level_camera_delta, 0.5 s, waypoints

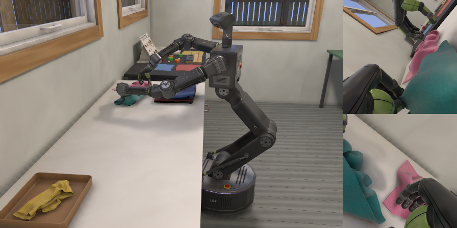R -197 645 2177, 5 99 13, -93 0 37, 42, tips 15 18 124, 21 76 125, 4 75 125, -13 76 122, -28 78 109. L -336 678 2021, -28 78 57, -8 57 -82, 0, tips 14 -45 123, 22 -51 126, 2 -47 126, -13 -47 122, -28 -49 109. Base. Camera 1534, 0 38 93, 100 0 0

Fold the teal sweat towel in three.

R496526499499501500499t500500500i500500500m500500499r500500500l500500500 L504477497500499501501t506467481i497521490m503510494r500500500l500499500 B500500500
